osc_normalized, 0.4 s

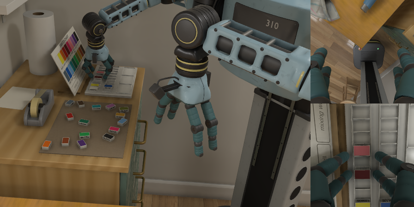R 252 -602 834, -19 -23 -95, -77 64 0, 41, tips 19 -29 131, 19 28 131, -19 27 131, -19 -26 130. L 431 92 1027, 0 0 -100, 0 -100 0, 112, tips 19 66 131, 19 -66 131, -19 -66 131, -19 66 131. Base. Camera 872 551 1446, -54 -68 -49, -80 59 6

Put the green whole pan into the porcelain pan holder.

[0.024, 0.034, 0.103, 0.001, 0.001, 0.007, 0.26, 0.000, 0.000, 0.000, 0.000, 0.000, 0.000, 0.000, -0.002, 0.007, 0.000, 0.000, 0.000, 0.000, 0.000, 0.000, 0.000, 0.000, 0.000, -1.00, 0.000, 0.000, 0.000, 0.000, 0.000, 0.000, 0.000, 0.000, 0.000, 0.000, 0.000, 0.000, 0.000, 0.000, 0.000]
